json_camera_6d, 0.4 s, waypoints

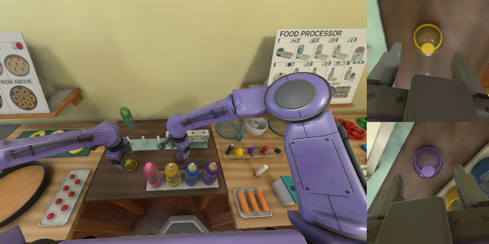R -21 149 626, 0 67 74, 74 49 -45, 78. L -278 181 597, 0 68 73, -8 73 -68, 78. Base. Camera 641, 0 -68 -74
{"right": {"position": [-0.021, 0.149, 0.626], "rotation": [0.670, -0.552, 0.496, 0.743, 0.494, -0.452], "gripper": 0.078}, "left": {"position": [-0.278, 0.181, 0.597], "rotation": [0.997, 0.059, -0.055, -0.080, 0.732, -0.677], "gripper": 0.078}, "base": [0.000, 0.000, 0.000]}

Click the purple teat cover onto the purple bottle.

{"right": {"position": [-0.021, 0.188, 0.668], "rotation": [0.670, -0.544, 0.506, 0.743, 0.494, -0.452], "gripper": 0.078}, "left": {"position": [-0.278, 0.182, 0.597], "rotation": [0.997, 0.058, -0.055, -0.080, 0.732, -0.677], "gripper": 0.078}, "base": [0.000, 0.000, 0.000]}
